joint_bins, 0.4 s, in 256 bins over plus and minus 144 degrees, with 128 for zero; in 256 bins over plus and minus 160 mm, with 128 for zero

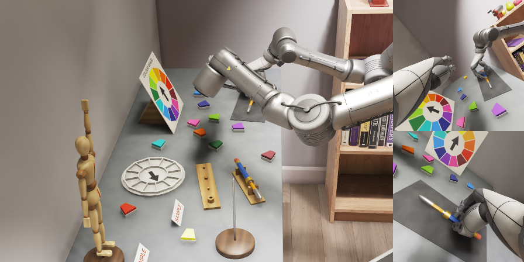R joints 22 20 -8 96 16 -77 15, 681 -314 19, 0 3 -100, 100 3 0, 9, tips 16 34 134, 24 60 135, 7 59 135, -11 58 131. L joints 62 24 -43 67 107 -53 -54, 741 -69 167, 5 -49 -87, -9 86 -50, 40, tips 30 -104 101, 29 -155 104, 4 -166 110, -19 -156 105. Torso joints 762. Base. Camera 400 1544 1025, 22 -82 -52, -97 -23 -5

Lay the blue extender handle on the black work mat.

128 128 128 128 128 128 128 31 128 123 129 128 131 129 128 131 128 128 131 128 128 128 128 128 128 128 128 98 128 128 128 128 128 128 128 128 128 128 128 128 128 128 128 128
